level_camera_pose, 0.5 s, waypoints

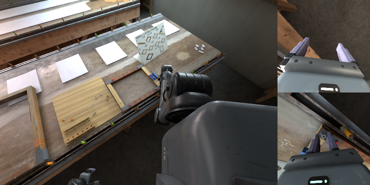R 209 806 540, 0 100 0, -21 0 -98, 28. L -316 870 -157, 0 100 0, -12 0 -99, 94. Base. Head -83 60. Camera 1653, 0 87 50, 100 0 0
R552701385500600500479500402028 L421718211500600500488500401094 B500500500 E500500

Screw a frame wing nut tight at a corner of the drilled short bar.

R552701385500600500403500475000 E502500
